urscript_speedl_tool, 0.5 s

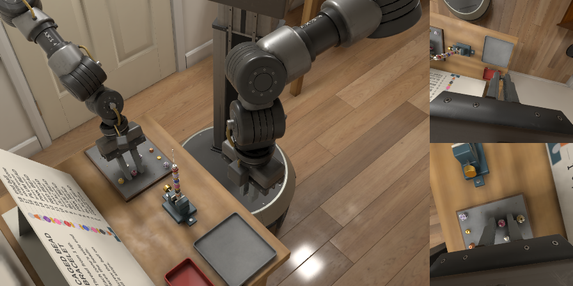R -214 1015 726, 25 91 -32, -79 0 -61, 25. L 63 768 499, 0 100 0, 67 1 -74, 11. Base. Camera 1045, 0 78 63, 100 0 0

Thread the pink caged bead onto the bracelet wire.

speedl(in_tool([0.000, -0.001, 0.000, 0.00, 0.00, 0.00]), a=5) # right
rq_move(234) # right
speedl(in_tool([0.000, 0.000, 0.000, 0.00, 0.00, 0.00]), a=5) # left
rq_move(254) # left
set_base([0.000, 0.000, 0.000])
